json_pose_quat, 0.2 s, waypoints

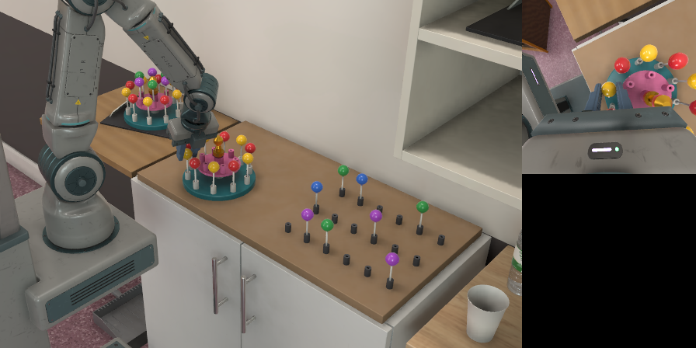R 377 8 110, 12 41 -91, 95 -32 -2, 26. Base. Camera -565 -1136 976, 61 58 -53, 69 -72 1
{"arm": {"position": [0.377, 0.008, 0.110], "rotation": [0.135, -0.796, -0.566, -0.169], "gripper": 0.026}, "base": [0.000, 0.000, 0.000]}

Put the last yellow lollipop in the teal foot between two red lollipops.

{"arm": {"position": [0.377, 0.008, 0.109], "rotation": [0.133, -0.796, -0.566, -0.167], "gripper": 0.021}}
